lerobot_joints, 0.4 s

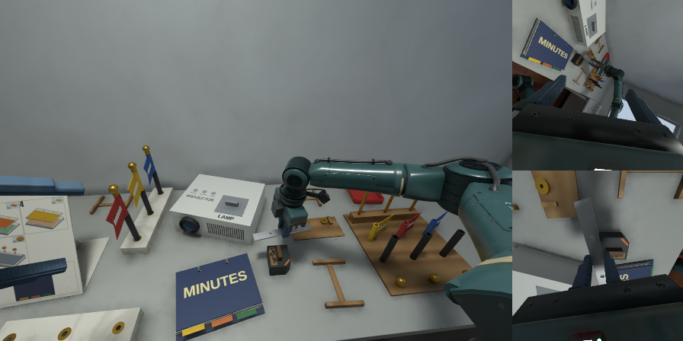R joints 74 55 -89 101 78 -75 -38, 469 -261 116, 8 5 -100, -99 9 -7, 21. L joints 106 80 -95 133 -60 39 67, 383 136 381, 32 -80 -50, 19 -47 86, 110. Torso joints 437. Base. Head -22 34. Camera 112 -33 604, 77 -31 -56, -37 -93 0
{"right_j1.pos": 74.0, "right_j2.pos": 55.2, "right_j3.pos": -88.8, "right_j4.pos": 100.7, "right_j5.pos": 77.6, "right_j6.pos": -74.8, "right_j7.pos": -38.4, "right_grip.pos": 19, "left_j1.pos": 106.3, "left_j2.pos": 79.6, "left_j3.pos": -95.1, "left_j4.pos": 132.6, "left_j5.pos": -59.9, "left_j6.pos": 39.0, "left_j7.pos": 66.6, "left_grip.pos": 100, "t1.pos": 437.1, "forward.pos": 0.0, "left.pos": 0.0, "turn_left.pos": 0.0, "pan.pos": -21.7, "tilt.pos": 34.0}

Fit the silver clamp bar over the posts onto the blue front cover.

{"right_j1.pos": 73.2, "right_j2.pos": 43.0, "right_j3.pos": -88.3, "right_j4.pos": 103.1, "right_j5.pos": 74.7, "right_j6.pos": -78.1, "right_j7.pos": -28.0, "right_grip.pos": 0, "left_j1.pos": 106.3, "left_j2.pos": 79.6, "left_j3.pos": -95.1, "left_j4.pos": 132.6, "left_j5.pos": -59.9, "left_j6.pos": 39.0, "left_j7.pos": 66.6, "left_grip.pos": 100, "t1.pos": 437.2, "forward.pos": 0.0, "left.pos": 0.1, "turn_left.pos": 0.0, "pan.pos": -21.6, "tilt.pos": 34.0}
